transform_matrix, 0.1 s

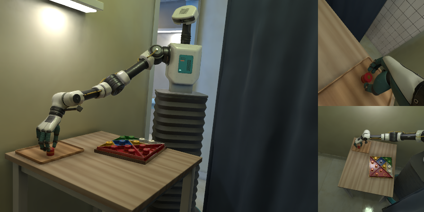R 460 -649 844, 0 0 -100, 96 -26 0, 37, tips 15 21 124, 24 73 125, 7 74 125, -10 40 66, -21 39 60. Base. Camera 1508 -287 1206, -99 10 -14, 9 99 9
matrix: 0.264 0.964 -0.003 0.460 0.964 -0.264 0.003 -0.649 0.002 -0.003 -1.000 0.844; gripper: 0.037; thumb: 0.015 0.021 0.124; index: 0.024 0.073 0.125; middle: 0.007 0.074 0.125; ring: -0.010 0.040 0.066; little: -0.021 0.039 0.060
base: 0.000 0.000 0.000

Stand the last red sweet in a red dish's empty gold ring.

matrix: 0.264 0.964 -0.003 0.460 0.964 -0.264 0.002 -0.648 0.002 -0.003 -1.000 0.836; gripper: 0.030; thumb: 0.015 0.025 0.124; index: 0.024 0.068 0.125; middle: 0.007 0.069 0.125; little: -0.021 0.039 0.059
